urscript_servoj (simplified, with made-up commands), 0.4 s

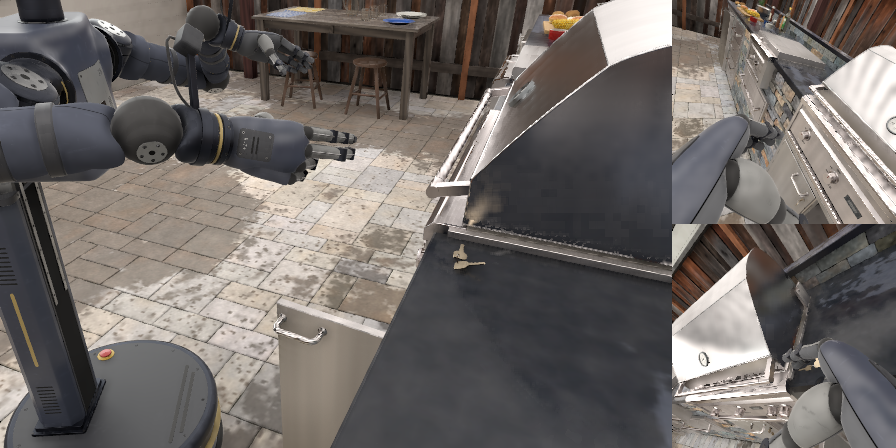R joints 56 103 -53 118 -58 18 -123, 509 -357 1137, 43 85 -30, 88 -47 -6, 96, tips 15 -12 123, 24 105 124, 6 106 125, -10 40 67, -21 39 62. L joints 57 47 -38 143 26 -109 130, 503 195 1113, 72 -46 -53, -54 -84 -1, 96, tips 15 12 123, 21 -106 124, 4 -106 125, -13 -107 122, -28 -104 102. Torso joints 643. Camera 480 -1029 1375, 9 87 -49, 100 -9 2
right: servoj([0.9727, 1.7981, -0.9195, 2.0548, -1.0076, 0.3082, -2.1446])
right: rq_move(0)
right: set_thumb([0.015, -0.012, 0.123])
right: set_index([0.024, 0.105, 0.124])
right: set_middle([0.006, 0.106, 0.125])
right: set_ring([-0.010, 0.040, 0.067])
right: set_little([-0.021, 0.039, 0.062])
left: servoj([0.9991, 0.8162, -0.6563, 2.5022, 0.4476, -1.9083, 2.2747])
left: rq_move(0)
left: set_thumb([0.015, 0.012, 0.123])
left: set_index([0.021, -0.106, 0.124])
left: set_middle([0.004, -0.106, 0.125])
left: set_ring([-0.013, -0.107, 0.122])
left: set_little([-0.028, -0.104, 0.102])
set_torso([0.643])

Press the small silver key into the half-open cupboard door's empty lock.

right: servoj([1.1435, 1.6410, -1.2112, 1.9161, -0.4650, 0.2708, -2.4302])
right: set_middle([0.005, 0.106, 0.125])
right: set_little([-0.021, 0.039, 0.060])
left: servoj([0.9984, 0.8170, -0.6555, 2.5028, 0.4480, -1.9078, 2.2749])
